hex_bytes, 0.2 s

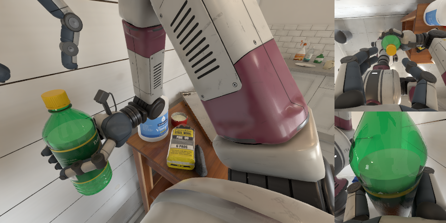R -195 219 161, -61 9 -79, -79 1 61, 32, tips 0 -26 143, 23 23 145, 0 24 145, -23 25 145. L -174 42 185, 0 100 0, 71 0 70, 55, tips 0 37 145, 23 -36 146, 0 -36 146, -23 -103 129. Camera 465, 0 54 84, 100 0 0

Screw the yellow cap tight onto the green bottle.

800800800800800800DC08008008008008008008008008008008008008008008008008008008F9800800800800800800800800800800800800
